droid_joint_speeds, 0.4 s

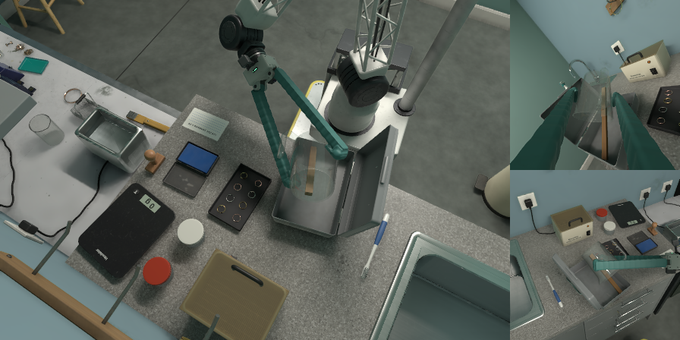R joints 52 2 140 74 89 -99, 580 -30 153, 64 75 -18, 46 -56 -69, 119. Torso joints 191. Camera 975 13 933, -38 -20 -90, -40 92 -3

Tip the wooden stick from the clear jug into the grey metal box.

[-0.02, 0.01, 0.01, 0.03, -0.01, -0.01, 0.45, 0.000]
